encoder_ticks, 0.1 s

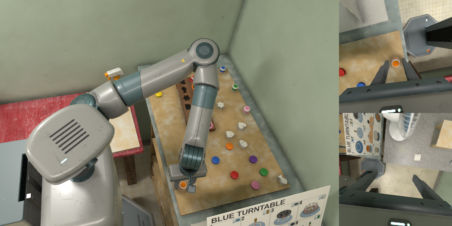R joints 14 134 11 97 138 -107 13, 344 -496 1340, 0 0 -100, 0 -100 0, 128. L joints 108 14 -113 134 -90 66 23, 372 27 899, 0 1 -100, -100 7 0, 48. Torso joints 666. Base. Camera 167 -302 1888, 19 56 -81, 97 -24 6
2208,3570,2171,3153,3618,836,2198,128,3275,2210,768,3577,1027,2794,2308,48,666,0,0,2048

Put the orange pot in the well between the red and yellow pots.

2209,3570,2171,3153,3618,836,2198,128,3275,2210,767,3577,1028,2794,2308,26,666,0,0,2048
